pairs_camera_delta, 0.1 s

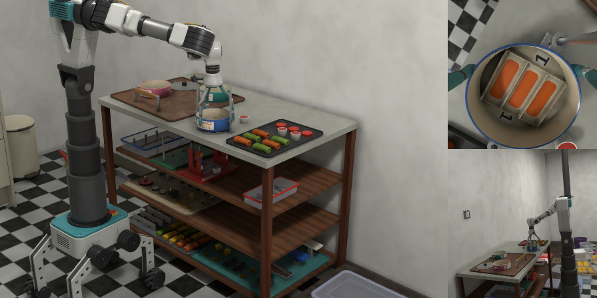R -45 -134 2759, 1 92 39, 64 -30 71, 150, tips 0 -81 200, 70 41 201, -71 42 200. Base. Camera 995, 0 -92 -39

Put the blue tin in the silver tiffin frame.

position x=+0 y=+5 z=+2 rotation rx=+0.1 ry=+0.1 rz=-0.1 grip=+1 thumb thumb_x=+0 thumb_y=-2 thumb_z=+0 index index_x=+1 index_y=+1 index_z=+0 middle middle_x=-2 middle_y=+0 middle_z=+0 | base forward=+0 left=+0 turn_left=+0.0
